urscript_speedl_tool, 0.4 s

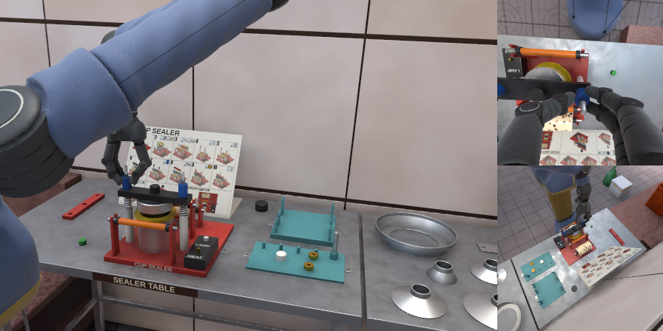R -326 436 1151, -3 100 -1, -97 -2 22, 14, tips 0 -19 176, 15 17 178, -15 18 177. Base. Camera 659, 1 32 95, 100 -4 0

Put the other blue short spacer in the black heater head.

speedl(in_tool([-0.001, 0.001, 0.000, 0.00, 0.00, 0.00]), a=5)
rq_move(221)
set_thumb([0.000, -0.027, 0.006])
set_index([0.000, 0.021, 0.003])
set_middle([0.000, 0.024, 0.005])
set_base([0.000, 0.000, 0.000])
